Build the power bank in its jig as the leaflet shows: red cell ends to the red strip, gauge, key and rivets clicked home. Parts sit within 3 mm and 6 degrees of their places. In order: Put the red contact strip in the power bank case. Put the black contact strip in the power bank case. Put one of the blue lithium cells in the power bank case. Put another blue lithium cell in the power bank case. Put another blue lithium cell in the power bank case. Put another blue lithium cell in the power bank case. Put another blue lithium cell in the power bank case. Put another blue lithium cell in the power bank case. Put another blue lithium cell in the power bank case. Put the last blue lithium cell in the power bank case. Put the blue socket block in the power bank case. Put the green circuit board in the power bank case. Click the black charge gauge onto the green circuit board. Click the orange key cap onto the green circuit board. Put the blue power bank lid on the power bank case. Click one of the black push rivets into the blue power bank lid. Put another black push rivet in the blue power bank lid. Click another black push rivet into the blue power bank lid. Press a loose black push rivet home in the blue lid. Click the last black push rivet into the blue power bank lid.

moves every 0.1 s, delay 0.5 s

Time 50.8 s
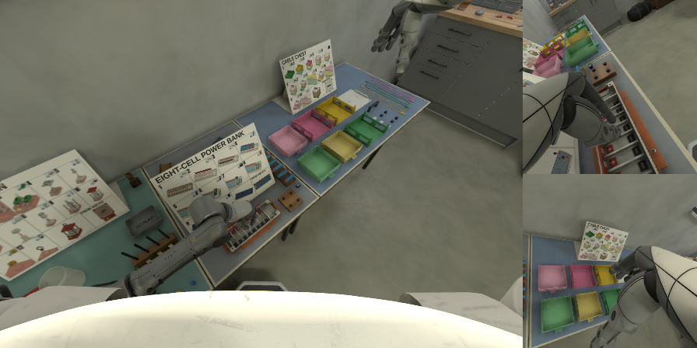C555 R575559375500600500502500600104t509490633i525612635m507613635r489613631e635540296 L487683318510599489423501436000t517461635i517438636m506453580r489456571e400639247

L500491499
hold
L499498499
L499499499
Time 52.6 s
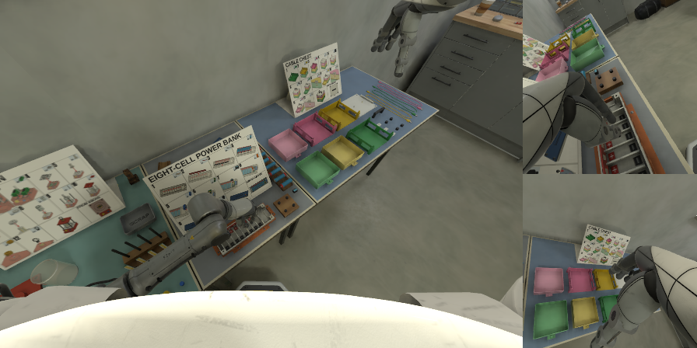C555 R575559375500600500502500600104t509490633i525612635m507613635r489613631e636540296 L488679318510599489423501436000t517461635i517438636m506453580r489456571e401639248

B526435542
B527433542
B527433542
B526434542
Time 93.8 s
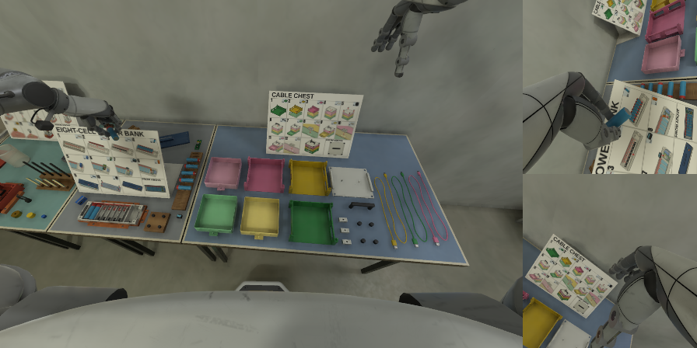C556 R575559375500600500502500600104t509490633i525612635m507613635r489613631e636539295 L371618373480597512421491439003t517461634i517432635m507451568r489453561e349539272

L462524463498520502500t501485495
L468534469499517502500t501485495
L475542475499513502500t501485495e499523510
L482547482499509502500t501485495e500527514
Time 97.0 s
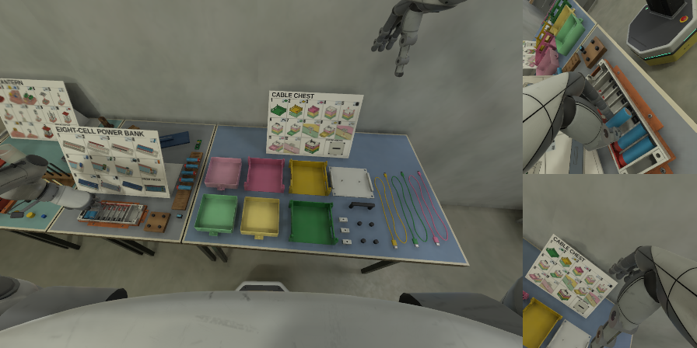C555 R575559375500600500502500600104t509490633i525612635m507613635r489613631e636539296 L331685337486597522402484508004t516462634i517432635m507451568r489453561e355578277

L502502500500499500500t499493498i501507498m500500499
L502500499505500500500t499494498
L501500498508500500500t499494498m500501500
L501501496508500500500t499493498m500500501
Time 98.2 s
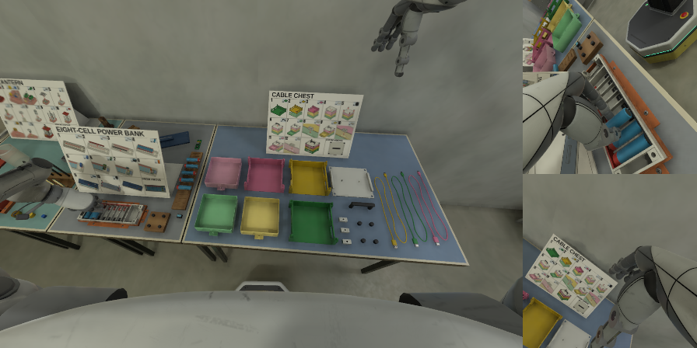C555 R575559375500600500502500600104t509490633i525612635m507613635r489613631e636539296 L331689338485596522402483507004t516463634i517433635m507451568r489453561e358583279

Lt499493498
Lt499493498
L501499498t499493498
Lt499493498
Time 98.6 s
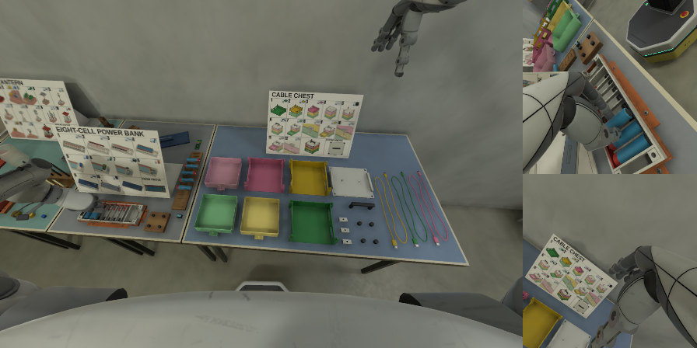C555 R575559375500600500502500600104t509490633i525612635m507613635r489613631e636539296 L331689337485596523402483507005t516463634i517432635m507451569r489453561e357583279

Lt499493498
Lt500492498
Lt500492498
Lt500492498m500500499
Lt500492498i501508498r500500499
Lt500493498i501507498
Lt500497499i500503499r500501500
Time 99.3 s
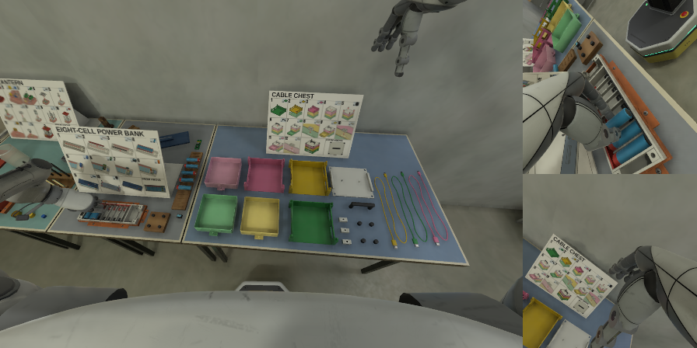C555 R575559375500600500502500600104t509490633i525612635m507613635r489613631e636539296 L331689337485596523402483507005t516463634i517432635m507451569r489453561e357583279

Lt500501500i500499500m500500501r500500501
hold
Lt500501500i500499500
Lt500501500i500499500
Lt500502500
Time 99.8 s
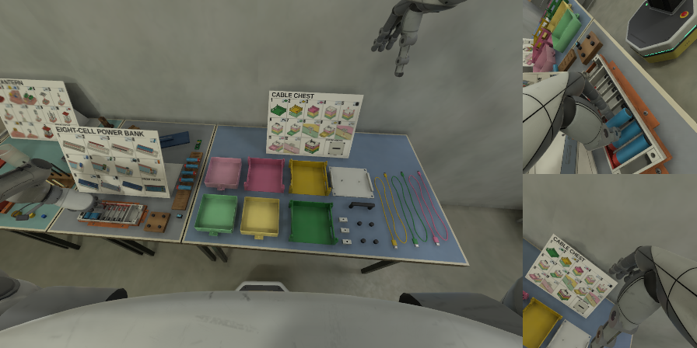C555 R575559375500600500502500600104t509490633i525612635m507613635r489613631e636539296 L331689337485596523402483507004t516462634i517432635m507451568r489453560e357583278

hold
Lt500502500i500501500
L501492499i500502500
L501483499i500503500
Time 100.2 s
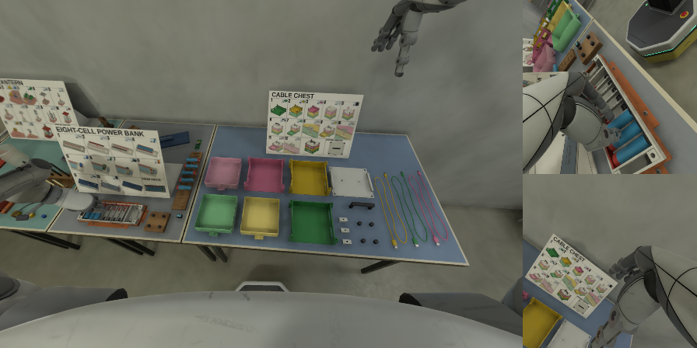C555 R575559375500600500502500600104t509490633i525612635m507613635r489613631e636539296 L331689337485596523402483507006t516464634i517431635m507451568r489453561e357583278

L501471499t500503500i500501500m500500502r500502503
L501461499t499503500i499499500m500502507r500503506e486469490
L501450499i499498500m500501505r500502507e486460489
L502442499t500502500m500502505r500501506e487456487
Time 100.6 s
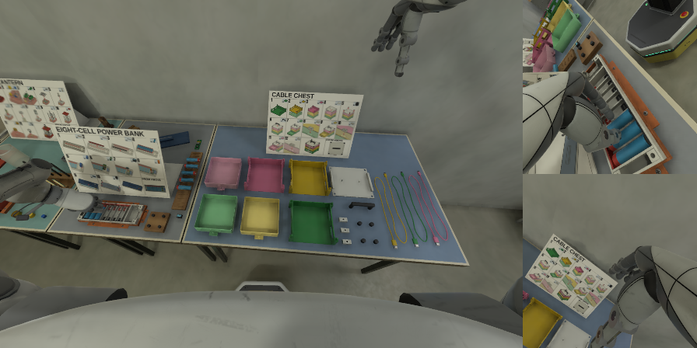C555 R575559375500600500502500600104t509490633i525612635m507613635r489613631e636539296 L331690337485596523402483507008t516465634i517430635m507451569r489453561e357583278

L502437499i500499500m500501504e489457486
L502435500r500500502e493457488
L504436503500499499500m500500503e496462488
L508437506500496498500m500499502e498465489
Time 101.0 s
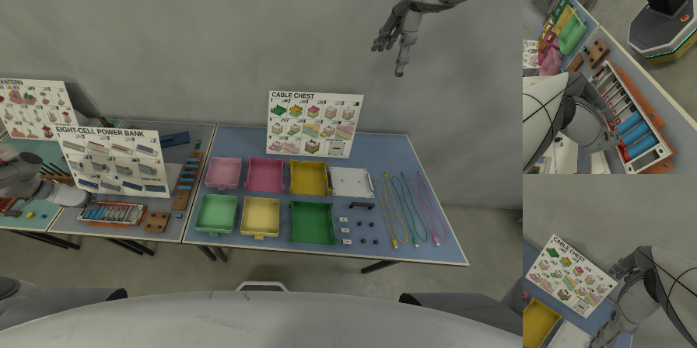C555 R575559375500600500502500600104t509490633i525612635m507613635r489613631e636539296 L331679337485596523402483507010t515468634i517431635m507452571r489455564e352573273

L517441511500492498500
L524445518500488498500m500499501
L534456526500483497500m500499501r500500501
L541466532500479497500
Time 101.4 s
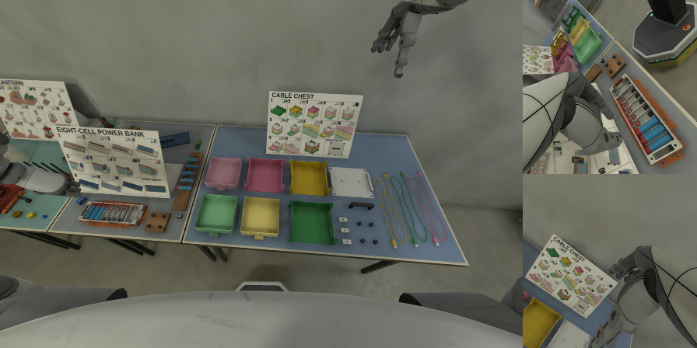C556 R575560375500600500502500600104t509490633i525612635m507613635r489613631e636540295 L331654337484596523402482507012t515470634i516429635m507454577r489456570e347553266

L545477536501477497500
L549487538502475497500
L550494538502474497500
L550497538502474497500
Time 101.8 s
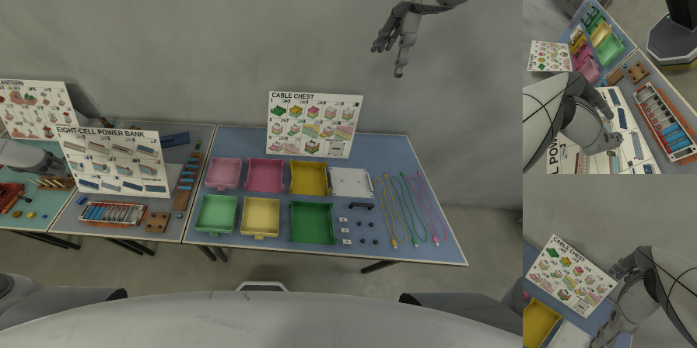C555 R575559375500600500502500600104t509490633i525612635m507613635r489613631e636540296 L337628342483596521401484496013t515470634i516429635m507454579r489456571e346537260

L550499539503475498500
L551500539503475498500e507517531
L552499539504474498500e509521534
L551499539504474498500e512528538
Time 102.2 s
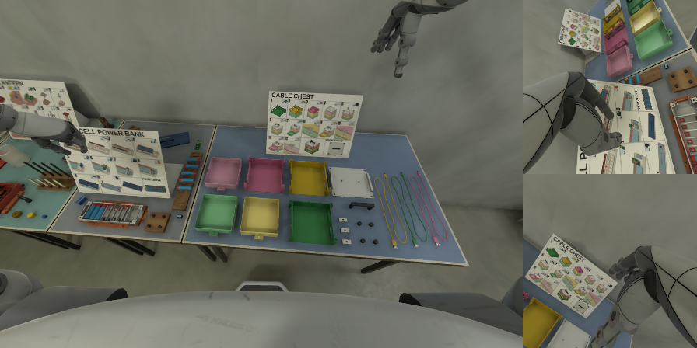C555 R575559375500600500502500600104t509490633i525612635m507613635r489613631e636540296 L356618357481597515408487463013t515470634i516429635m507453580r489456572e347534262

L550503538504475499500e517533543
L548508537504476499500
L545516535504477500500
L540525532504478500500
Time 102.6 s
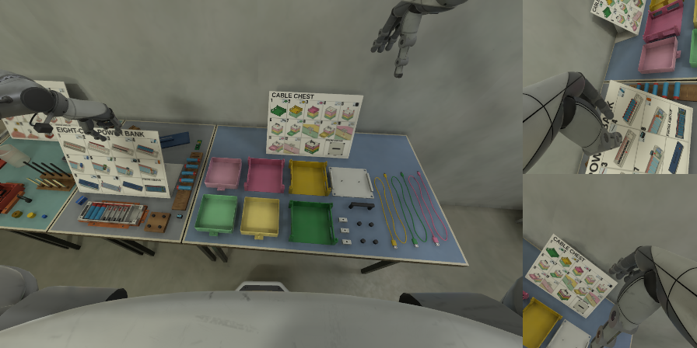C555 R575559375500600500502500600104t509490633i525612635m507613635r489613631e636540296 L377618374479598508429491430013t515470634i516429635m507453580r489456572e349539272

L534535526503482500500
L527543520503486501500
L518547513502491501500
L511550507502494501500
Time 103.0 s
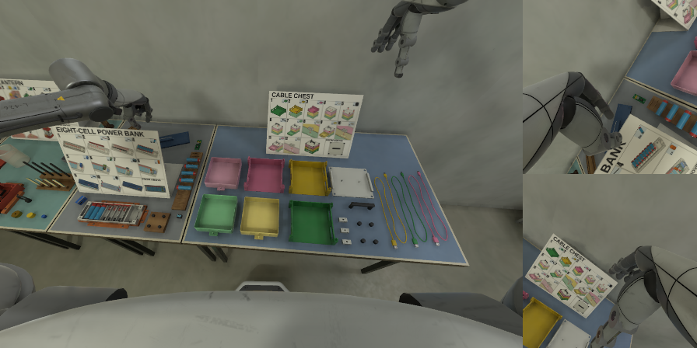C556 R575559375500600500502500600104t509490633i525612635m507613635r489613631e636540295 L398619390480598504460495409013t515470634i516429635m507453580r489456572e355552289

L505552503e520533506
L502552500501499501500e518530503
L500550499e517530501
L499551498e518531500
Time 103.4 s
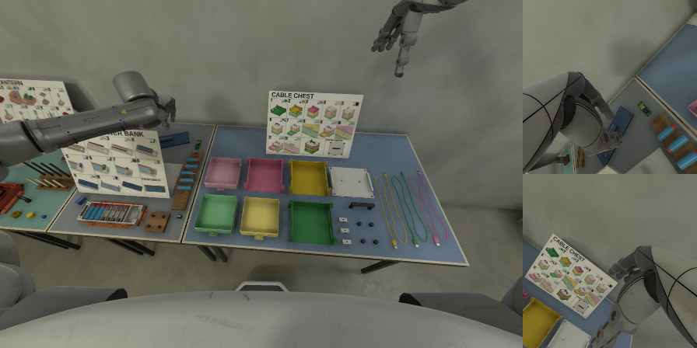C556 R575559375500600500502500600104t509490633i525612635m507613635r489613631e635539295 L413633402480598501486498401013t515470634i516429635m507453580r489456572e368569303

L499550498e520530500
L499547498e521528499
L499538497e519523500
L499528497
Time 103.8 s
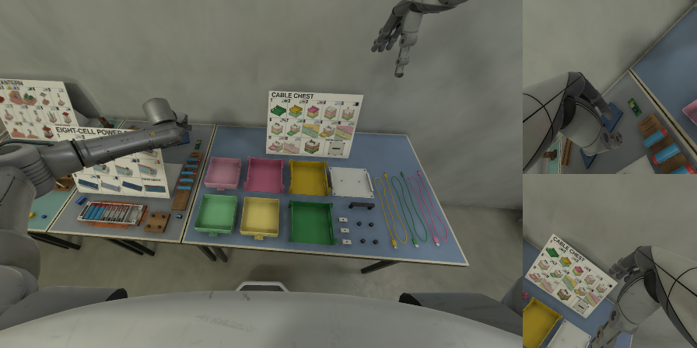C556 R575559375500600500502500600104t509490633i525612635m507613635r489613631e636539295 L417654405479598501492499400013t515470634i516429635m507453580r489456572e376583306

L498515498
L499505498
hold
hold
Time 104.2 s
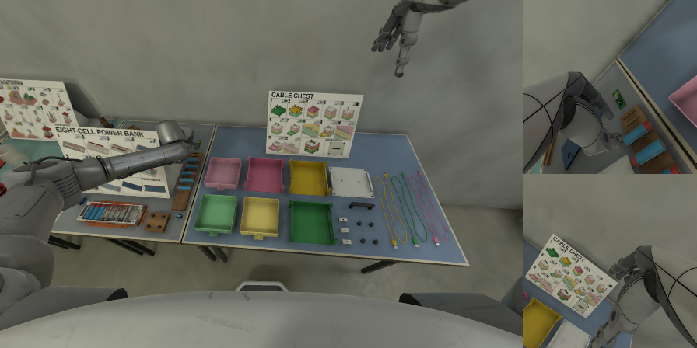C556 R575559375500600500502500600104t509490633i525612635m507613635r489613631e636539295 L417673405479598501492499400013t515470634i516429635m507453580r489456572e383594306

hold
hold
L499500499
hold
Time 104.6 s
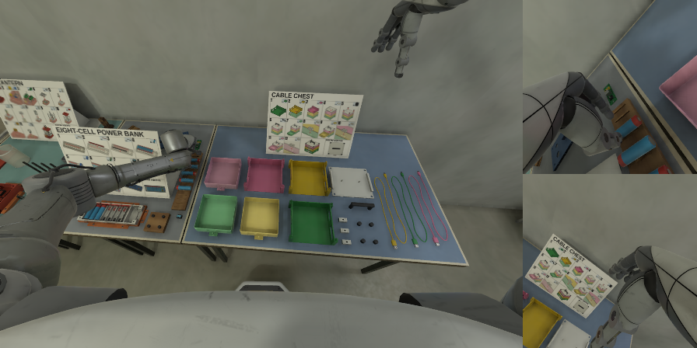C556 R575559375500600500502500600104t509490633i525612635m507613635r489613631e636539295 L416683404479598501492499400013t515470634i516429635m507453580r489456572e387599305

L499499499
hold
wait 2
L500505499
L500512499
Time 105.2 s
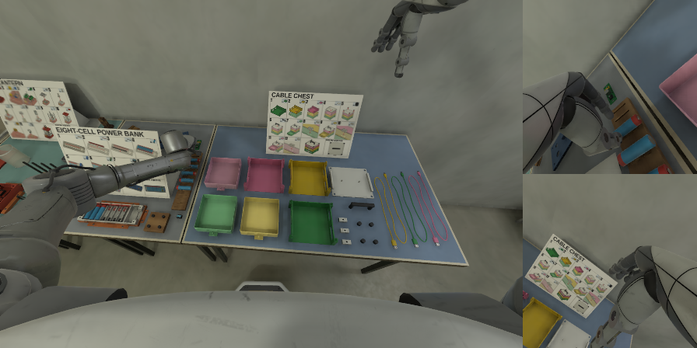C556 R575559375500600500502500600104t509490633i525612635m507613635r489613631e636540295 L416683404479598501492500400013t515470634i516429635m507453580r489456572e387599305

L500514499
L500512499
L500510498
L500508498
hold
L500500499
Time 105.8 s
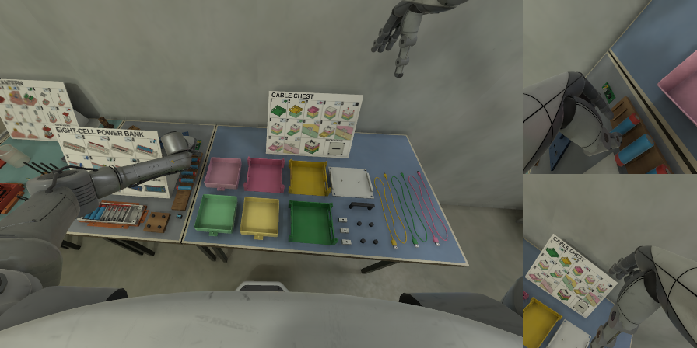C556 R575559375500600500502500600104t509490633i525612635m507613635r489613631e636540295 L416686404479598501492500400013t515470634i516429635m507453580r489456572e388601305

hold
hold
Lt500499500
Lt501496500i500503500
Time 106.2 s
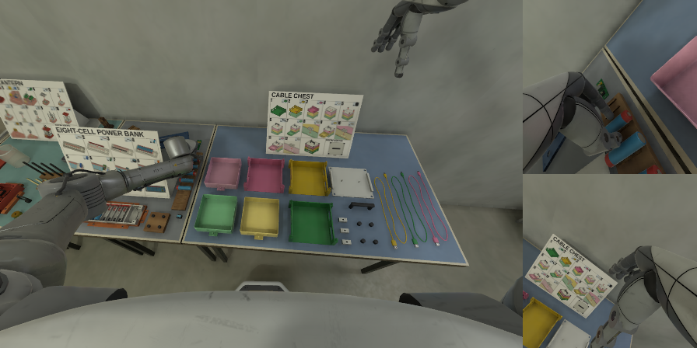C556 R575559375500600500502500600104t509490633i525612635m507613635r489613631e635539295 L416690404479598501492499400013t515470634i516429635m507453580r489456572e391604305

hold
Lt501496500i500503500
Lt500497500i500504500
Lt500497500
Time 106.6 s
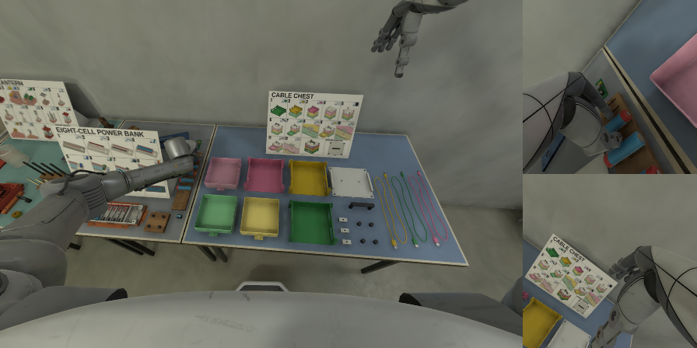C556 R575559375500600500502500600104t509490633i525612635m507613635r489613631e636539295 L416691404479598501492500400013t515470634i516429635m507453580r489456572e391604305

Lt500502500i501504500
Lt500496499i501505499r500500499
Lt501489497i502510497m500500497r500500497
Lt501483495i502515494
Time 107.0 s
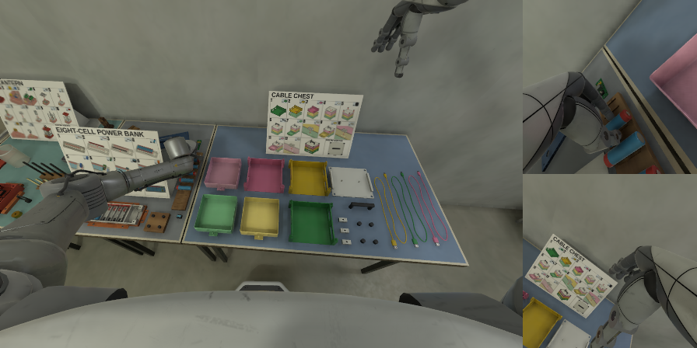C556 R575559375500600500502500600104t509490633i525612635m507613635r489613631e636540295 L416691404479598501492500400007t516466634i517431635m507453580r489456572e391604305

Lt501485495m500500496r500500497
Lt501484495i502516495m500500497r500500497
Lt501484495m500500497r500500497
Lt501484495m500500497r500499497
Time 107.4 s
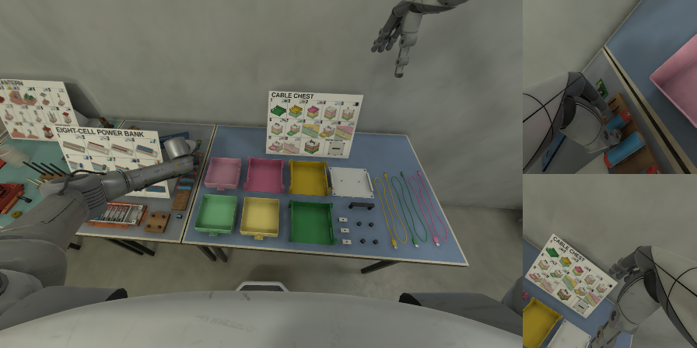C556 R575559375500600500502500600104t509490633i525612635m507613635r489613631e636540295 L416691405479598501492500400006t516465634i517434636m507453580r489456571e391604305

Lt501484495i503516494m500500497r500499497
Lt501484495m500500497r500499497
L500493499t501484495m500500497r500499497
L500485499t501484494i502515494m500500497r500499497
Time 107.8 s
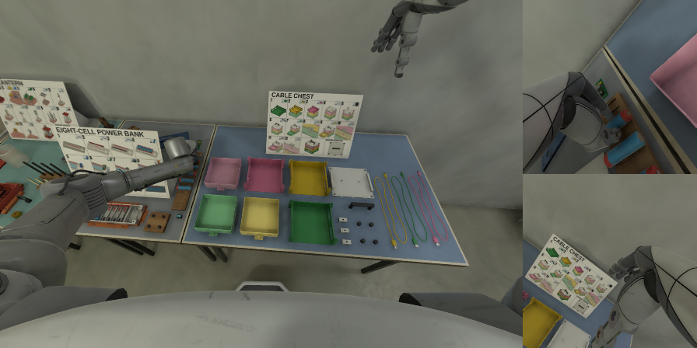C556 R575559375500600500502500600104t509490633i525612635m507613635r489613631e636540295 L416691404479598501492500400003t516464634i517435635m507453576r489456568e391604305

L499477498t501484494m500499497r500499498
L500471498500500499500t501484495r500499499
L500458499t501484495e483476505
L500447499t501484495e480469506
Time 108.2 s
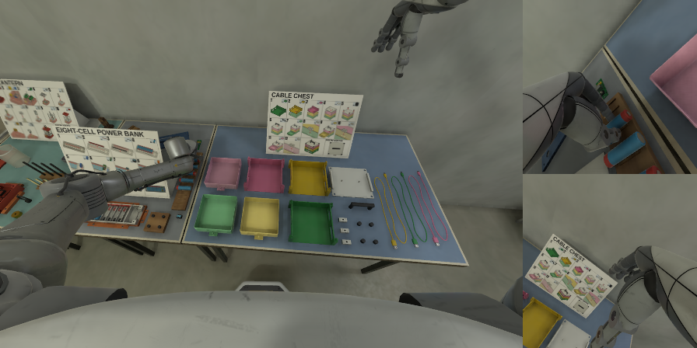C556 R575559375500600500502500600104t509490633i525612635m507613635r489613631e636540295 L416691404479598501492500400003t516464634i517435635m507453572r489455563e391604305

L500439500t501484495e481465506
L499436499t501484495e483464506
L498435498499499500500t501484495e484464504
L496435496500497500500t501484495e485465502
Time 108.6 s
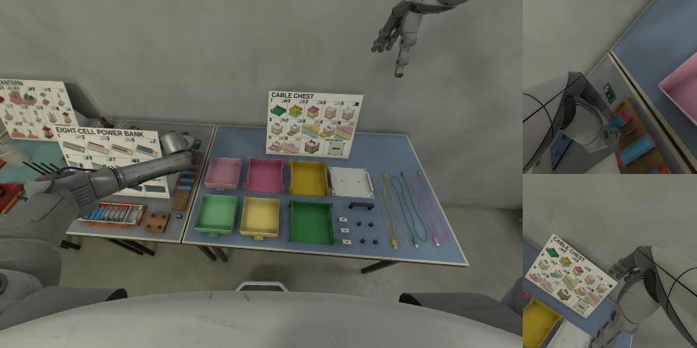C556 R575559375500600500502500600104t509490633i525612635m507613635r489613631e636540295 L416682404479598502492500400004t516463634i517435635m507452568r489454560e386600304

L490437490500494500500t501484495e484466498
L483440484500490500500t501484495e483467494
L473449476500485500500t501484495
L465459469501480500500t501484495
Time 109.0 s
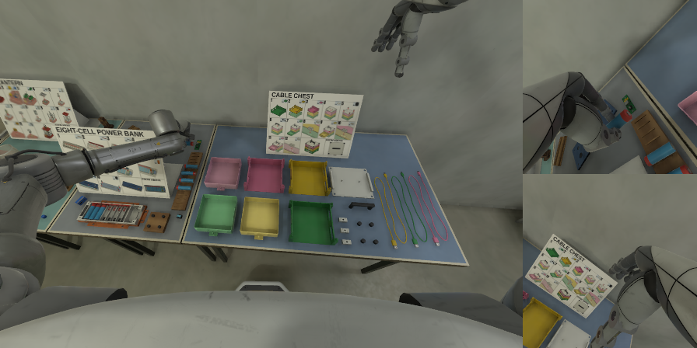C556 R575559375500600500502500600104t509490633i525612635m507613635r489613631e636539295 L416661404480598502492501400004t516464634i517435635m507452568r489453560e377585305

L458472463502476501500t501484495
L454481460502474501500t501484495
L452491459502472501500t501484495
L452497458501472502500t501484495e485490475
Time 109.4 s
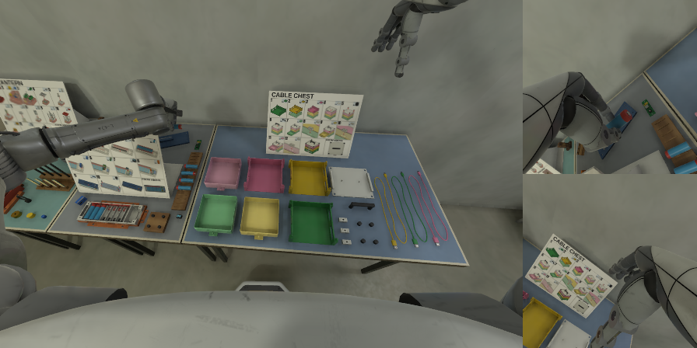C556 R575559375500600500502500600104t509490633i525612635m507613635r489613631e635539295 L412631400479598502501502400004t516464634i517435635m507452568r489453560e368570303

L452499458501472502500t500484495e487487477
L451499458501472502500t500484495
L451500458501472503500t500484495
L452501458501472503500t500484495
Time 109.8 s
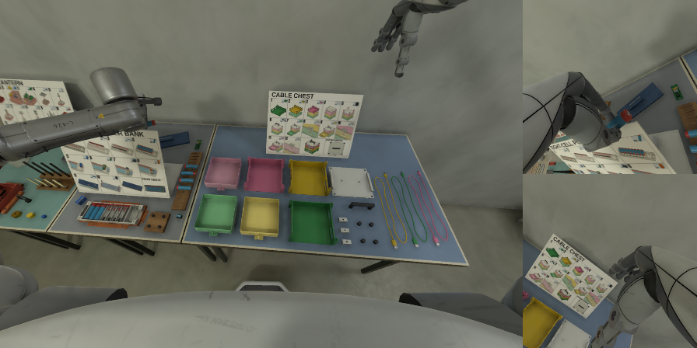C556 R575559375500600500502500600104t509490633i525612635m507613635r489613631e636539295 L395618386479598498533505406004t516464634i517435635m507452568r489453560e358562291

L453504458501472503500t500484495
L454509460500473504500t500484495
L457518463500475504500t500484495
L461528467500477503500t500484495
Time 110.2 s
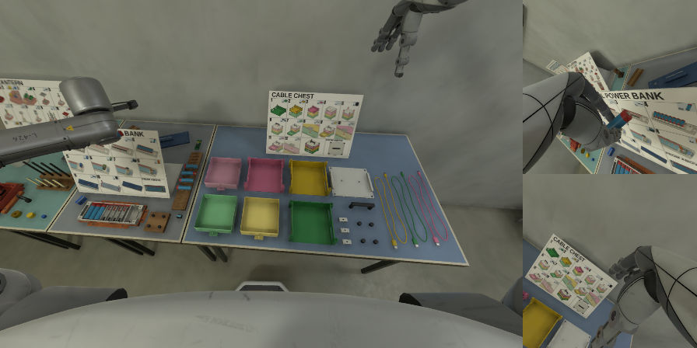C556 R575559375500600500502500600104t509490633i525612635m507613635r489613631e636539295 L374617368480598493568509427004t516464634i517435635m507452568r489453560e351556279

L469537473500482502500t500484495e500514498
L477544478500486502500t500483494e502521503
L485548485500491502500t500483494e503526504
L491550490500495501500t500484494
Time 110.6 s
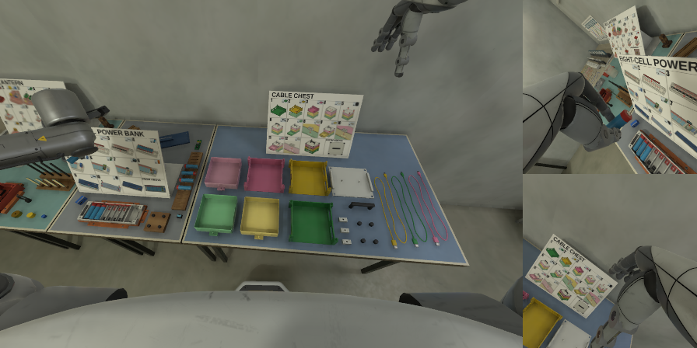C555 R575559375500600500502500600104t509490633i525612635m507613635r489613631e636540296 L356619353480597488589513456004t516464634i517435635m507452568r489453560e347552269

L496549495500497501500t500484495
L499549497t500484495
L501549498t500484495
L501549499t500484495
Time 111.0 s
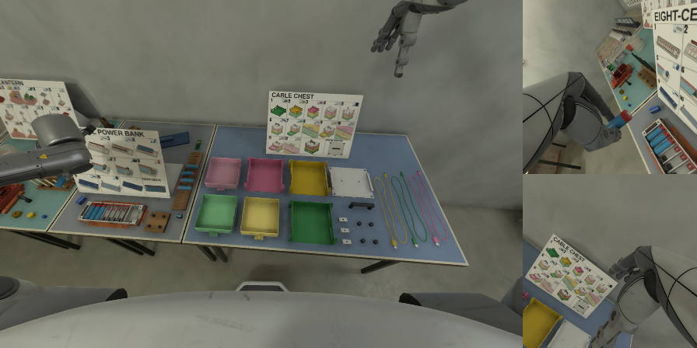C555 R575559375500600500502500600104t509490633i525612635m507613635r489613631e636540296 L340635340482597482598516487004t516464634i517435635m507452568r489453560e347556266

L501548499t500484495e514533509
L501545499t500484494e515531510
L501536499t500483494e513525507
L501525499t500483494e510519505
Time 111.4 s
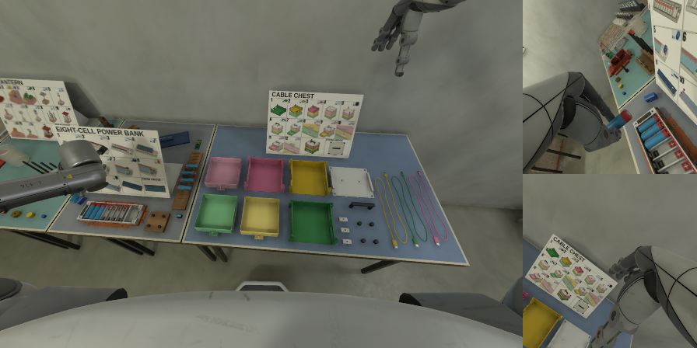C555 R575559375500600500502500600104t509490633i525612635m507613635r489613631e636539296 L337656337482596480598517492004t516464634i517435635m507452568r489453560e349570269

L501512499t500484495
Lt500484495
Lt500484495
Lt500483494
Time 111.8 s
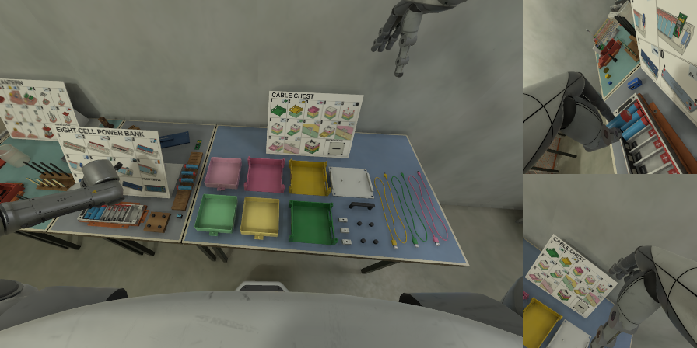C555 R575559375500600500502500600104t509490633i525612635m507613635r489613631e636540296 L337678337482596480598517492004t516464634i517435635m507452568r489453560e355584272

L500499499t499483494
Lt499483494
L501501498503500500500t499484495
L501505497508499499500t499484495
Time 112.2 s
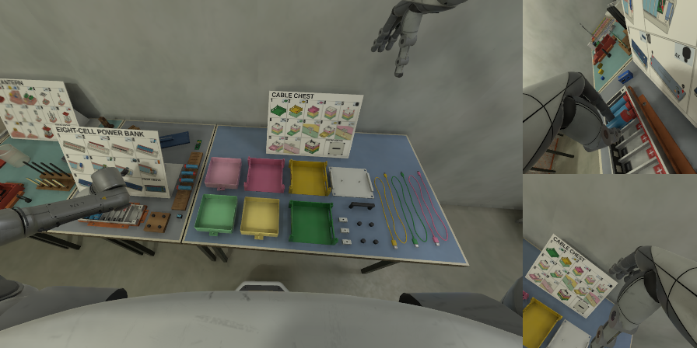C556 R575559375500600500502500600104t509490633i525612635m507613635r489613631e636540295 L337685337482596480598517492004t516464634i517435635m507452568r489453560e357589273

L500506496510499499500t499484494
L500505497508500499500t499483494
L500503497t499483494
L500501498498500501500t499484495
L500501499494500501500t499484495
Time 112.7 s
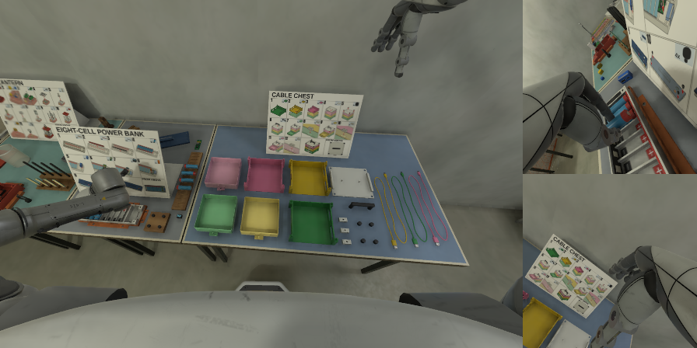C556 R575559375500600500502500600104t509490633i525612635m507613635r489613631e636540295 L337685337482597482598517492004t516463634i517435635m507452568r489453560e357589272

L501501501492500501500t499484494i503515495
L501502501493500501500t499483494
L501503500t499483494
L501503500499500500500t499484495
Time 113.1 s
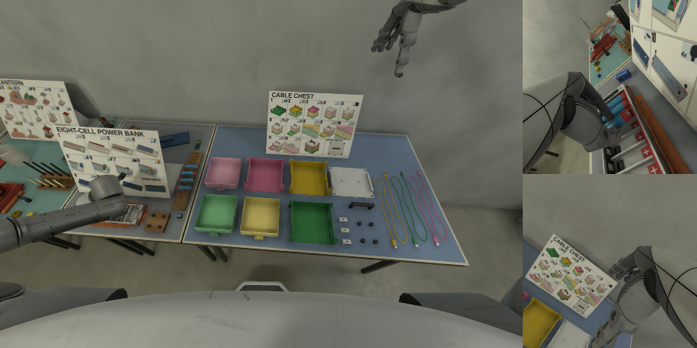C555 R575559375500600500502500600104t509490633i525612635m507613635r489613631e636540296 L337688336483598492598516495004t516463634i517435635m507452568r489453560e356590268

Lt499484495
Lt499484495
Lt499483495
Lt499483494
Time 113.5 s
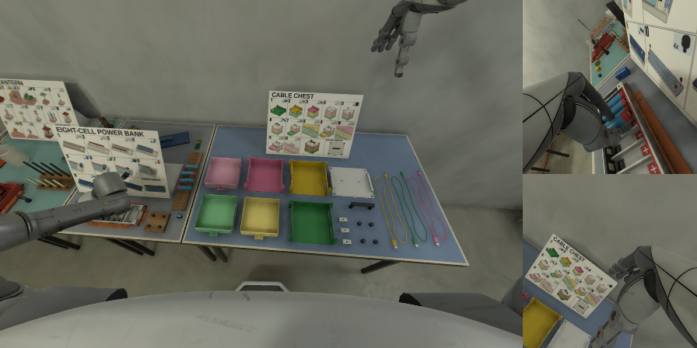C556 R575559375500600500502500600104t509490633i525612635m507613635r489613631e636540295 L336689336482597482598517493004t516463634i518435635m507452568r489453560e358592272

Lt499492498i500507498
Lt500500499i500500501
L500500499t500501500i500499500
hold
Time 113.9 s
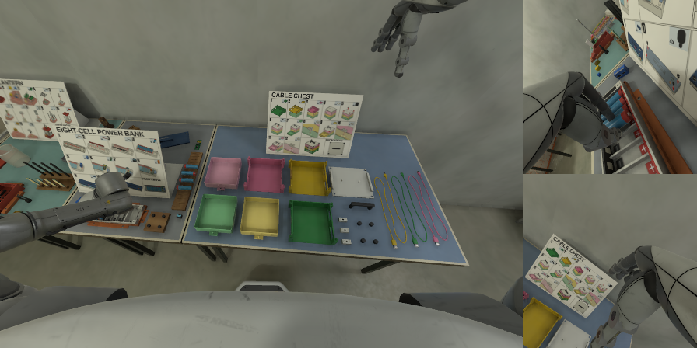C555 R575559375500600500502500600104t509490633i525612635m507613635r489613631e636540296 L337690337482597482598517493004t516463634i518435635m507452568r489453560e359593273

Lt500499500i500498500
Lt500501500i500497500
Lt500503500i500494501
Li500493501
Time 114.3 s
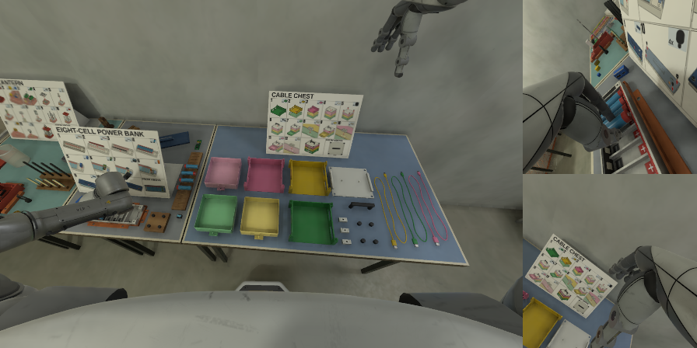C555 R575559375500600500502500600104t509490633i525612635m507613635r489613631e636540296 L337690337482597482598517493005t516465634i517435635m507452568r489453560e359593273

Li500493501
Li500493501
L499495499i500493501
L499487499i499493501
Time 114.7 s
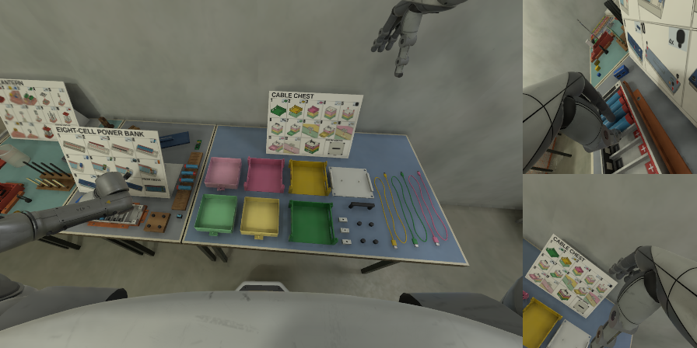C555 R575559375500600500502500600104t509490633i525612635m507613635r489613631e636540296 L337690337482597482598517493006t516465634i518435635m507452568r489453560e359593273

L499477499t500501500i499498500m500501503r500501502e492484500
L501467499t500502500i499502500m500501506r500501505e489477499
L501455500m499500506r500501506e487472497
L502445500i499502500m499500507r500501506e486466495
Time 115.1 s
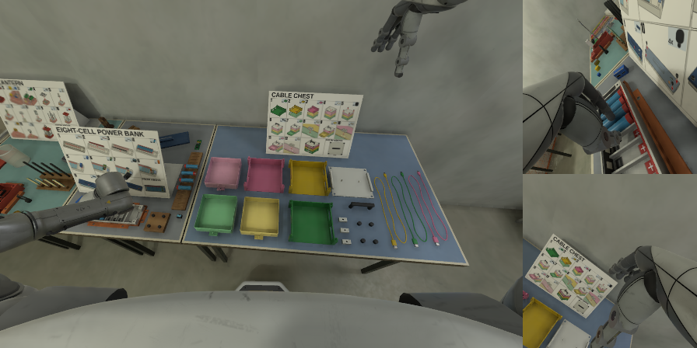C555 R575559375500600500502500600104t509490633i525612635m507613635r489613631e635540296 L337690337482597482598517493009t516468634i518433634m507452568r489453560e359593273

L505440502499502499500m500500506r500501505e487463495
L508438504499504499500m500501504r500502504e489462496
L512438507499506499500m500500502e491464496
L516439510499508499500m500500502e494465500
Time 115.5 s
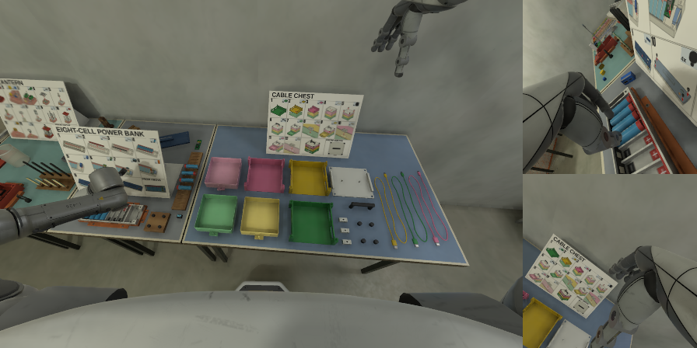C556 R575559375500600500502500600104t509490633i525612635m507613635r489613631e636539295 L337681336481597482598517493012t515469634i517427635m507453571r489454563e356586271

L522443515499512499500e497471503
L528447519499515498500
L534453523499518497500
L540461527498522497500
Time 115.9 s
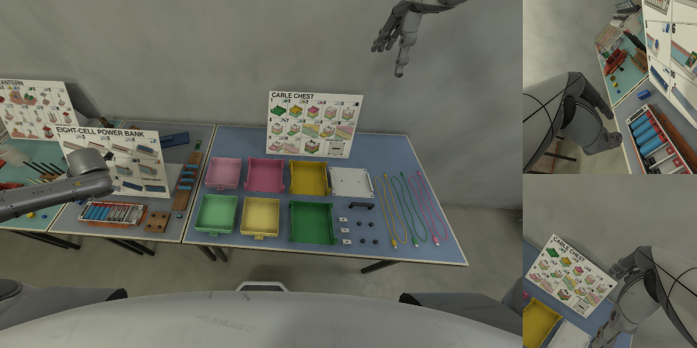C555 R575559375500600500502500600104t509490633i525612635m507613635r489613631e636540296 L339657338481597483598517490012t515470634i516429635m507453579r489456570e349570268

L545470530498525498500
L547479532499526498500
L549486533499527497500
L551493534498528497500e510510525
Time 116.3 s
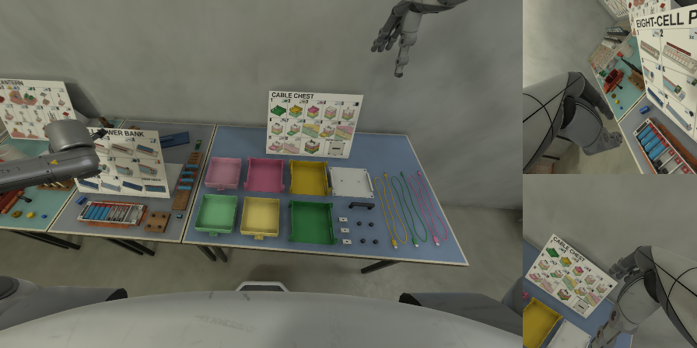C555 R575559375500600500502500600104t509490633i525612635m507613635r489613631e636540296 L348633344480597485595515473012t515470634i516429635m507453580r489457571e347556268

L550499534498528497500e512511527
L549504534498527498500e514514528
L549509533498527498500e515517527
L547514533498526498500e518518529
